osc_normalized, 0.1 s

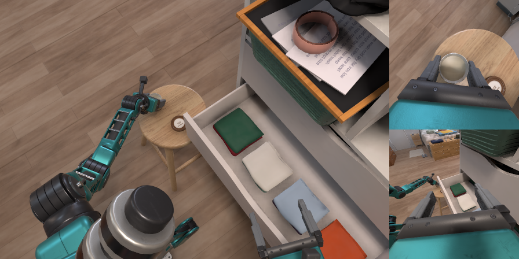R 415 -67 987, 37 87 -34, 93 -36 11, 94. L 423 588 490, 49 29 -82, 51 -86 0, 63. Camera 245 -85 1721, 17 35 -92, 82 -57 -6

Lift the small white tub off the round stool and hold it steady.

[0.000, 0.000, 0.000, 0.000, 0.000, 0.000, -1.00, 0.000, 0.000, 0.000, 0.000, 0.000, 0.000, -0.12]
